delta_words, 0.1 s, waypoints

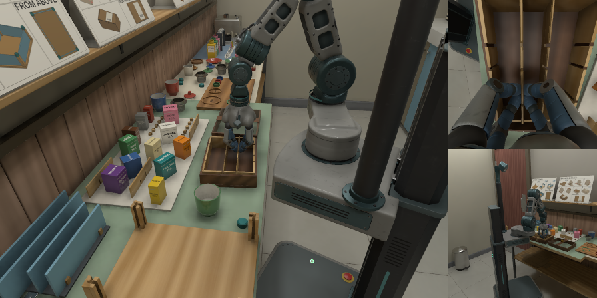R 36 547 875, -1 100 -1, -64 0 77, 6, tips 0 -13 156, 12 0 156, 0 12 156, -13 0 157. Base. Camera 600, -1 54 84, 100 2 0

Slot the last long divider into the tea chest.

R down 6 away 1 tipaway 0 close 6t500509495i485499491m499485491r517499490 B500500500
